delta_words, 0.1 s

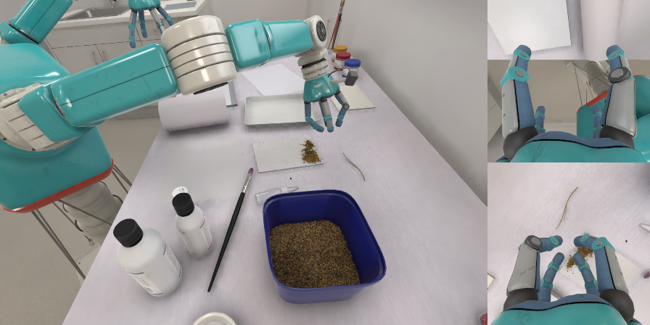R 190 353 500, 29 90 -32, -94 33 6, 28, tips 0 -22 123, 20 0 123, 0 20 123, -20 0 123. L -288 182 783, 0 100 0, 69 0 -73, 126, tips 0 73 123, 73 0 123, 0 -73 123, -73 0 123. Camera 444, -6 68 73, 100 8 0

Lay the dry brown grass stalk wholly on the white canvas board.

R right 37 down 20 near 10 tipnear 3 ccw 3 tipright 2 close 11t500508497i489500495m500489495r511500495 L right 0
